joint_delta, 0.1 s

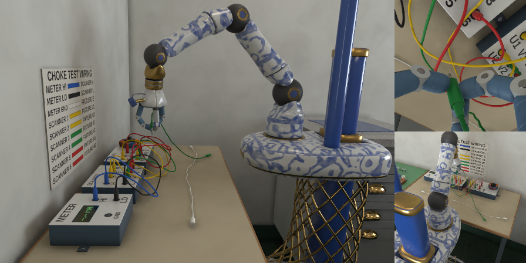R joints -8 35 16 88 -22 59 102, 563 127 993, 7 -16 -99, 35 -92 17, 6, tips 0 -20 131, 6 3 131, -5 3 130. Torso joints 564. Base. Camera 443 1138 1210, -4 -98 -21, -100 3 3

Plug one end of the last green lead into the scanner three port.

R490577489370477543446494t500509494i489494491m510494492 B500500500
